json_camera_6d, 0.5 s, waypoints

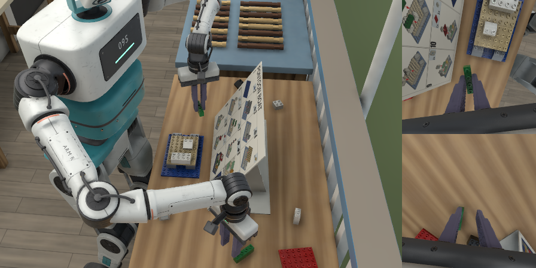R 80 305 1118, 0 70 72, -62 -56 55, 33. L -6 -97 1452, 2 70 71, -96 20 -17, 14. Base. Camera 1067, -1 -70 -71
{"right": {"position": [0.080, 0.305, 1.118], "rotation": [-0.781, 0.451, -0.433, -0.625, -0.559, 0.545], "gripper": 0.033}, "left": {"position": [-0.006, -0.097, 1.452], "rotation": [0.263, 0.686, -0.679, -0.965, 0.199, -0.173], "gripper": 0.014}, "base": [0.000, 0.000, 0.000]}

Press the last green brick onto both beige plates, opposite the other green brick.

{"right": {"position": [0.106, 0.314, 1.123], "rotation": [-0.797, 0.438, -0.416, -0.604, -0.561, 0.566], "gripper": 0.033}, "left": {"position": [-0.076, -0.017, 1.393], "rotation": [-0.023, 0.709, -0.705, -1.000, -0.005, 0.027], "gripper": 0.000}, "base": [0.000, 0.000, 0.000]}
